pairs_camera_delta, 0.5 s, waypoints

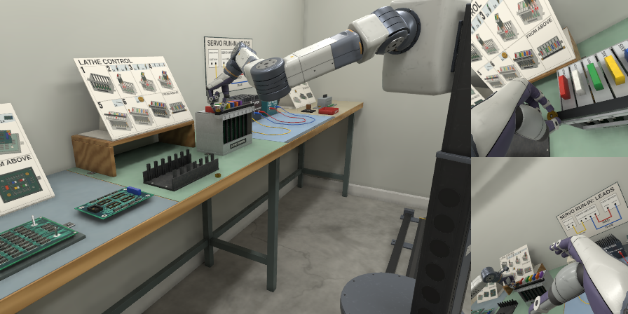R 505 -487 1499, -78 40 -48, -63 -50 60, 96, tips 15 -12 123, 21 106 124, 4 106 125, -13 107 122, -28 104 102. L -66 -187 1300, 2 95 30, 97 6 -24, 4, tips 19 -34 124, 16 -60 125, 6 -44 69, -10 -40 61, -21 -39 56. Base. Camera 1216, -1 -96 -29

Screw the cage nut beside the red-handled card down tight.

R: position x=+0 y=+0 z=+0 thumb thumb_x=+0 thumb_y=+0 thumb_z=+0 | L: position x=-1 y=+0 z=-1 rotation rx=+0.0 ry=+4.4 rz=+1.4 grip=-4 thumb thumb_x=-1 thumb_y=-33 thumb_z=-16 index index_x=+7 index_y=+33 index_z=-17 middle middle_x=+0 middle_y=+0 middle_z=-5 ring ring_x=+0 ring_y=-1 ring_z=-4 little little_x=+0 little_y=-1 little_z=-4
